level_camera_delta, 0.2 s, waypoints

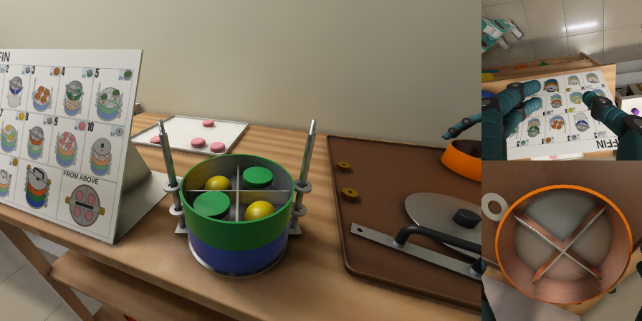R 577 203 386, 6 100 0, -28 2 96, 126, tips 0 -93 134, 12 92 135, -12 92 135. L -451 -91 192, 1 100 0, -86 0 51, 49, tips 0 34 146, 12 -32 147, -12 -33 146. Base. Head -9 30. Camera 258, 0 50 87, 100 0 0

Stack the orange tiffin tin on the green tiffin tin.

R500512500500500500500t500500500i500500500m500500500 L500500500500500500501t500501500i500500500m500500500 B500500500 E501500
